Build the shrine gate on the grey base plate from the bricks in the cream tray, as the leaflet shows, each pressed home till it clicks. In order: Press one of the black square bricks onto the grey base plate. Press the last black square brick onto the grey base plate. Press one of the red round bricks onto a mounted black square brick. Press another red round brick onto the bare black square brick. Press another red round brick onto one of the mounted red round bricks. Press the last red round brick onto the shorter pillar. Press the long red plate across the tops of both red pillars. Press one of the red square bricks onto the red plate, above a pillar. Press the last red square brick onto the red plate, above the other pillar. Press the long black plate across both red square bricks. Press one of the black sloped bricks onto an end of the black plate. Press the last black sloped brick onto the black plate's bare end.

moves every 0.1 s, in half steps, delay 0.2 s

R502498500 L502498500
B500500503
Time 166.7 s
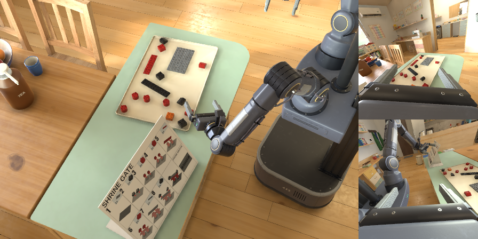C556 R590796585465532412410514540110e666727612 L501807477468516593591533525110e566740447

B501499509
R504500499 B503497518
B505496528
B506495538
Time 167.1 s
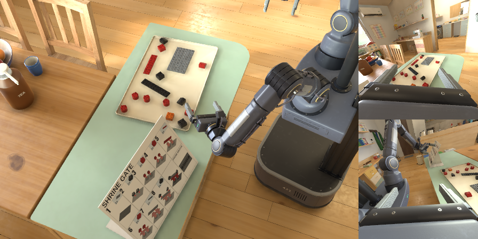C556 R589795584467533411409514539110e665727613 L501807475467516593591533527110e567740446

B507494546
B508492553
B510491560
B511491567
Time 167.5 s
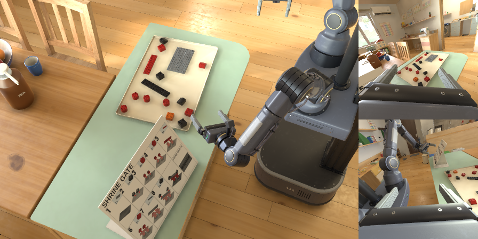C556 R581796580478533408405514528110e654727617 L507807462456516588587533538110e574740441

B511491572
B512490577
B513489579
B513489582
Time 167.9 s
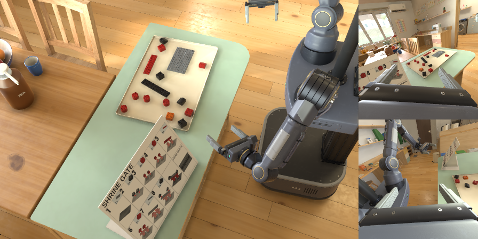C556 R570796573494532406402514511110e634727622 L518808443441516579579533552110e590740434

B513489584
B514489584
B513489581
B512490578
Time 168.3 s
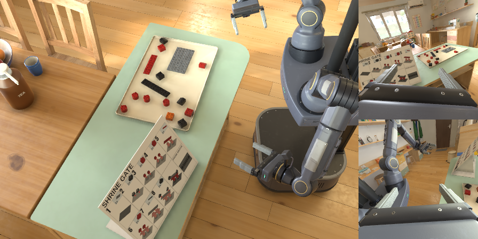C556 R557796557520533408402514484110e608727623 L542807419422516560562533571110e610740430

B512490577
B512490572
B511491566
L502498502 B509492558
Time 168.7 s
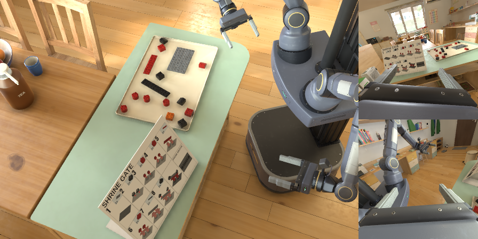C556 R549796542541533415409514462110e583727617 L566807403410516541544533584110e631740430

B508493551
B507494543
B505496534
B504497526
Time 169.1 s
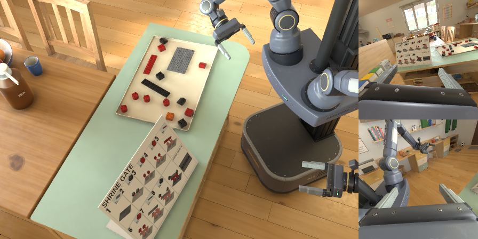C556 R545796530555533423416514447110e565727609 L586807396404516525529533590110e646740434

B502497517
B501498508
hold
hold
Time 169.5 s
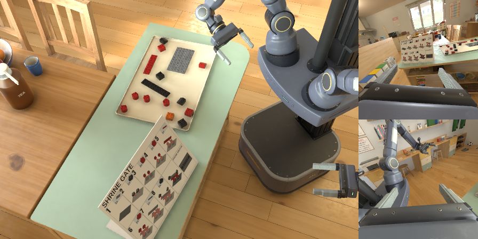C556 R544796525559533426420514441110e558727604 L594808394403516519523533592110e652740436

hold
hold
R482514510507508506460
R461530519516516513460
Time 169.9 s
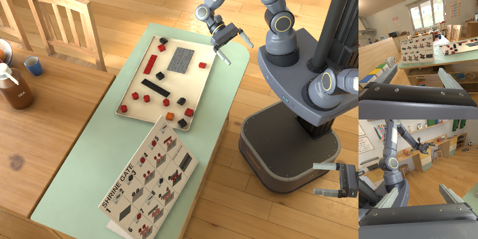C556 R544796525560533427420514441110e558727604 L594808394403516518523533592110e653740436

R441546527525524517460
R426558532532528521500
R412570539540534523460
R403574545545540521463
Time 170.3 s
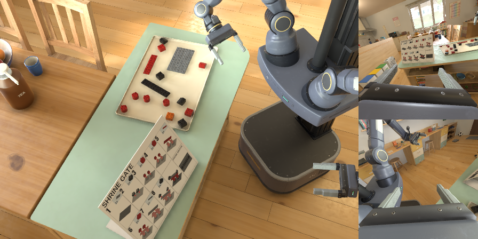C556 R535803529546548425412513454090e559726605 L594807394403516518523533592110e652740436

R396578550543544517500
R398576548538544512500
R396576550533546509500
R398574548523548507500
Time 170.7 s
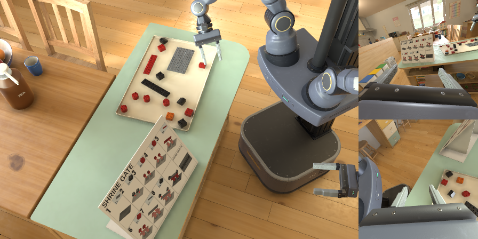C556 R514819538517574435402510485049e558726604 L594807394403516518523533592110e652740436

R396574548513550505500
R395574546505550505500
R399570545494550507500
R397570544487550512500
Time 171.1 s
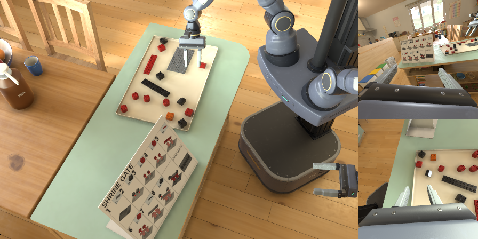C556 R491835548493583445402506521046e549731601 L594808394403516518523533592110e652740436

R395566544480550516500
R395566542476550519500e446598595
R410556539478544520500
R428542532482536519500
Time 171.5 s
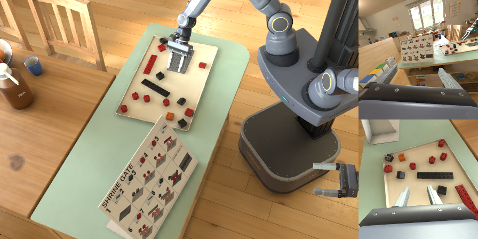C556 R469850557466576444416502554046e535742606 L594807394403516518523533592110e653740436

R439536526486530518500
R450528522489524516500
R463514521491518513500e524640591
R481500514e514572540
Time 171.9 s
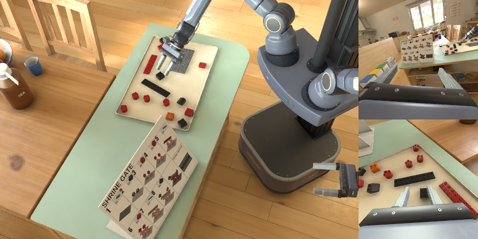C556 R454860563444564447431500573046e530767631 L594807394403516518523533592110e653740436

Re507522514
R500498498
hold
hold
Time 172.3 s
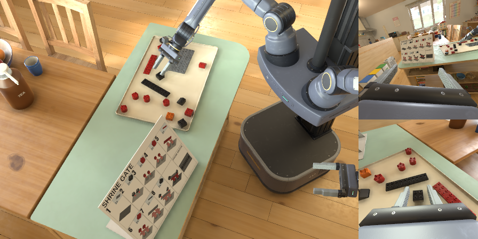C556 R450861565439560449436499577046e534785642 L594807394403516518523533592110e653740436

hold
R502498500
hold
R502496500
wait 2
R502500500
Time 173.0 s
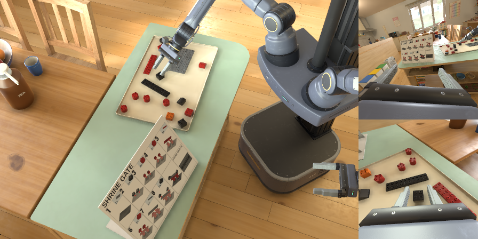C556 R450861565439560449436500577046e534786643 L594807394403516518523533592110e652740436

R502502500
R504520501
R504540499
R502538500
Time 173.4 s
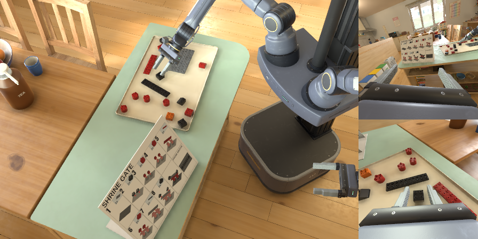C556 R450862565439560449436499577046e534786643 L594807394403516518523533592110e653740436

R502526500
R502510500
hold
hold
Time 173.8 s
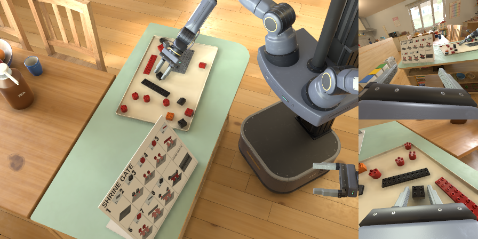C556 R451869564439560449436500577046e534795644 L594807394403516518523533592110e652740436

R502500500500498500460
R502500500500498500460
R502498502500500500460
hold
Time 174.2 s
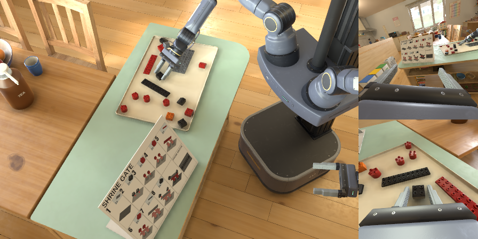C556 R451869564439560448435499576046e534795644 L594807394403516518523533592110e653740436

hold
R500498500498500500469
hold
R502498500500500500500
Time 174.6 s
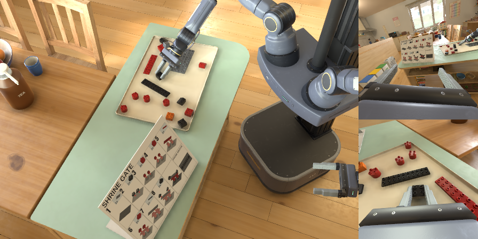C556 R451869565439560449435500576031e534795644 L594807394403516518523533592110e653740436

hold
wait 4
R502476502502502498500
R505456505506506493500
R516458511514516482500
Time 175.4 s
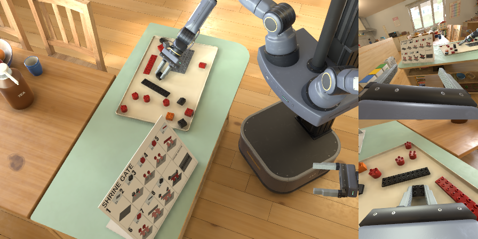C556 R451869565439560448435500576031e534795644 L594807394403516518523533592110e653740436

R526472522520526471500e493414466
R533486527524536462500e490422459
R541494531523542456500
R548502534519548459500
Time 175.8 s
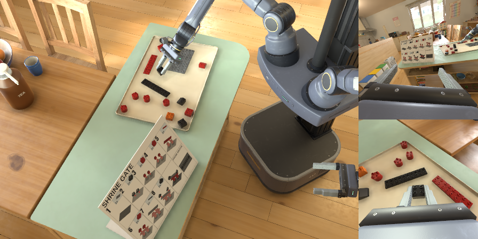C556 R454862567442571461444500583031e533779640 L594807394403516518523533592110e653740436

R550506537513552468500
R546506536504554491500e502480488
R542506535500556512500e507492504
R536504534500550531500e504510511
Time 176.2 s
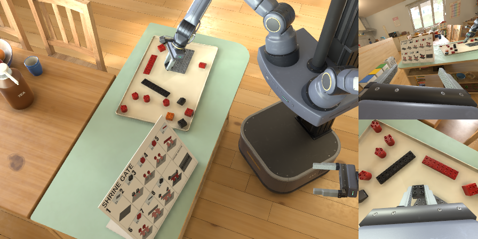C556 R463862574457589489475500597031e531768632 L594807394403516518523533592110e653740436

R527502530501546543500e491534513
R521500525505540546500e480554508
R516498520507532544500
R513504517507524534500
